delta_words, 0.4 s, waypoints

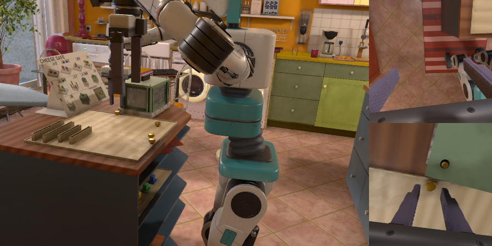R -291 428 1523, 0 100 0, 97 0 -24, 41. L -134 185 847, 0 100 0, 16 0 99, 128. Base. Camera 1356, 2 32 95, 100 -5 0

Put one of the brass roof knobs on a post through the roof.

R down 43 away 2 tipaway 0 L right 0 B500500500
